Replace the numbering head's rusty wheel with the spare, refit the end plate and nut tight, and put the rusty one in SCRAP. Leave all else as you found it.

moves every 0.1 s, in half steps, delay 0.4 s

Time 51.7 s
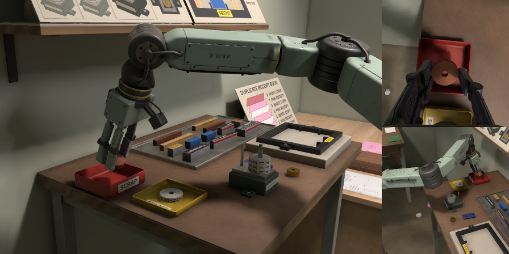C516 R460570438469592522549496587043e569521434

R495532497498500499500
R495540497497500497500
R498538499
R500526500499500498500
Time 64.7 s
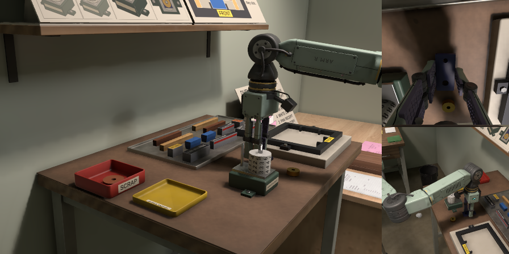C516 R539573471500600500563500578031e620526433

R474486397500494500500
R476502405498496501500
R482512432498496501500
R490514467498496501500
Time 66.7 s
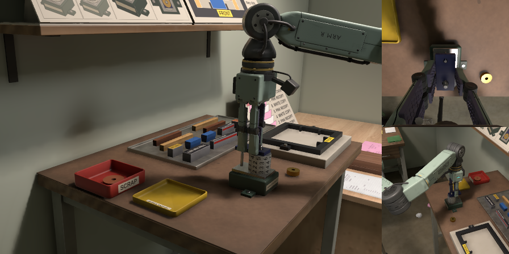C516 R532563442500600500557500582031e619521432

R500496500
R500478500
R505460503e500474492
R530456518500508500500
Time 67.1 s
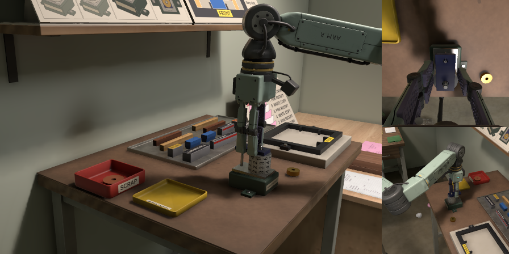C516 R532563442500600500557500582041e619521432

R561466536500518500500
R580482547500522500500
R588500551500524500500
R583526549500526500500
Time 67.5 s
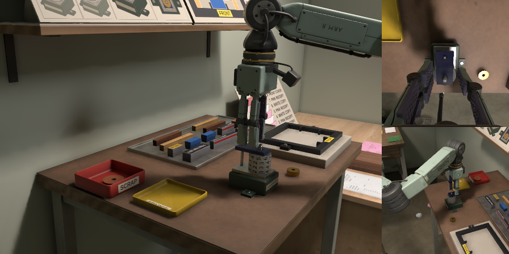C516 R534557444500600500558500581041e621517430

R572552541499526498500
R548572528499524498500
R523576514500524500500
R508560506500524500500
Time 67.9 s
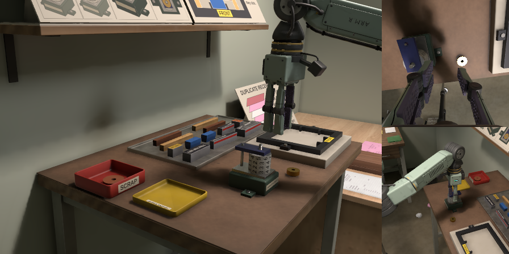C516 R552557454499600500572500570041e634520424

R502534501502520499500
R500514500502512499500
hold
hold
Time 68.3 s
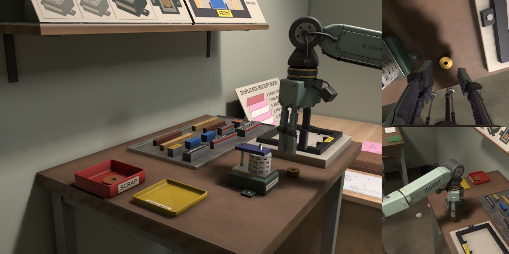C516 R558571458500600500583501556041e640527423

R500500500
R500504500
R499524498
R499542498
R500542500
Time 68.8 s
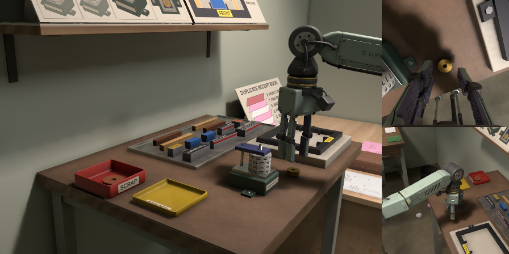C516 R559573458500600500586500551041e640527422

R500530500
R500518500e502502499
R500510500
hold
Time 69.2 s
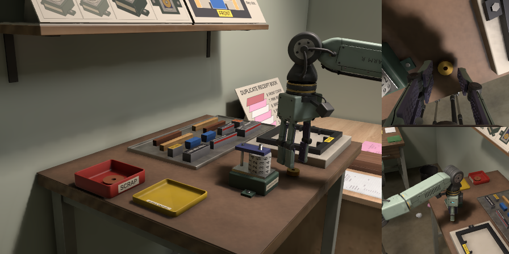C516 R558579458500600500586500551041e641531423

hold
R500500500500500500460
R500500500500500500460
R500500500500500500460
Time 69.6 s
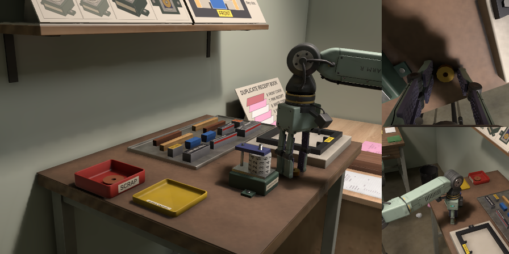C516 R558582458500600500586500551041e641531423

hold
hold
hold
hold
